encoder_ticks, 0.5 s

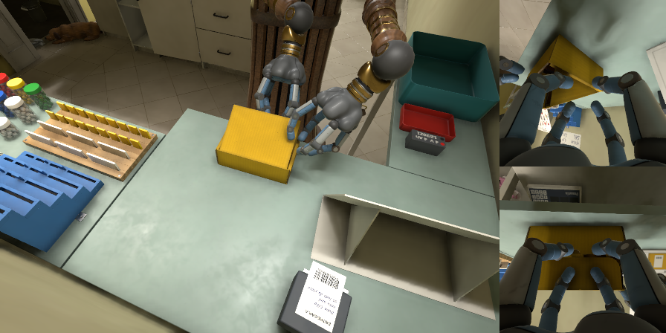R joints -4 -21 -30 106 -42 -60 9, 472 -43 900, 63 -14 -76, 68 58 46, 53, tips 0 -37 178, 36 0 179, 1 36 179, -36 0 179. L joints -2 -2 -3 96 33 -78 -99, 584 44 916, 22 -55 -80, 27 83 -49, 54, tips 0 37 179, 37 -1 179, -2 -36 179, -36 0 179. Torso joints 627. Base. Camera 1066 -52 1463, -57 -6 -82, -12 99 1
2005,1804,1710,3257,1570,1361,2147,53,0,-37,178,36,0,179,1,36,179,-36,0,179,2021,2027,2014,3140,2419,1165,919,54,0,37,179,37,-1,179,-2,-36,179,-36,0,179,627,0,0,2048

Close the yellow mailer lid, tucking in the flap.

2005,1802,1711,3235,1562,1378,2165,55,0,-37,178,36,0,179,-1,38,180,-38,1,179,2023,2007,2016,3134,2428,1203,892,53,0,37,179,37,-1,179,4,-35,178,-36,0,179,627,0,0,2048
